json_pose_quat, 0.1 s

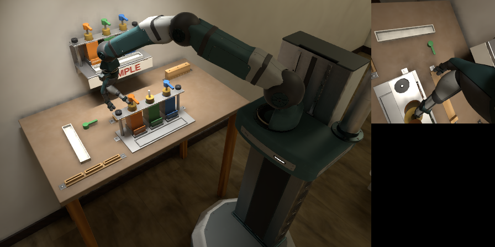R 345 -546 960, -25 52 -82, 36 -73 -58, 96, tips 15 -14 122, 21 106 124, 4 106 125. Base. Camera 709 362 1720, -46 -58 -67, -79 61 2
{"arm": {"position": [0.345, -0.546, 0.960], "rotation": [0.295, -0.929, -0.215, 0.068], "gripper": 0.096, "thumb": [0.015, -0.014, 0.122], "index": [0.021, 0.106, 0.124], "middle": [0.004, 0.106, 0.125]}, "base": [0.000, 0.000, 0.000]}

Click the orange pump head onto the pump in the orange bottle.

{"arm": {"position": [0.347, -0.549, 0.969], "rotation": [0.285, -0.932, -0.216, 0.066], "gripper": 0.092, "thumb": [0.016, -0.001, 0.126]}}
